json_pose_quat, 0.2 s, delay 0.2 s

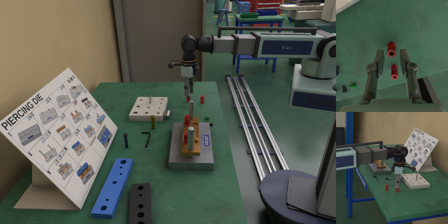R 589 257 50, 0 -1 -100, -4 -100 1, 31. Base. Camera 175 1352 556, 39 -80 -46, -91 -42 -4
{"arm": {"position": [0.589, 0.257, 0.050], "rotation": [0.003, 1.000, -0.021, -0.001], "gripper": 0.031}, "base": [0.000, 0.000, 0.000]}

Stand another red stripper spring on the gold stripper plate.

{"arm": {"position": [0.589, 0.257, 0.037], "rotation": [0.003, 1.000, -0.022, 0.000]}}
